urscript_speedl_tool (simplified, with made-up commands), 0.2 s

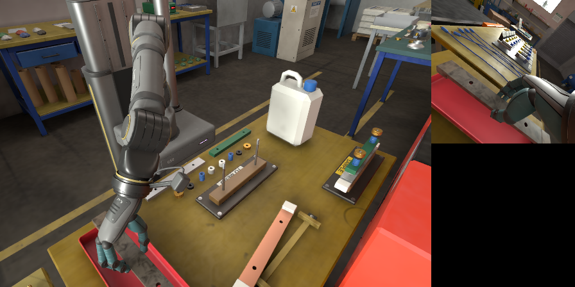R -141 407 226, 18 98 -11, -69 4 -73, 25, tips 12 19 104, 20 56 106, 5 57 106. Base. Camera 497, 0 59 81, 100 0 0

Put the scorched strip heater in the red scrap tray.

speedl(in_tool([-0.001, -0.001, 0.007, 0.00, 0.00, 0.00]), a=5)
rq_move(223)
set_thumb([0.000, 0.000, 0.000])
set_index([0.000, 0.000, 0.000])
set_middle([0.000, 0.000, 0.000])
set_base([0.000, 0.000, 0.00])
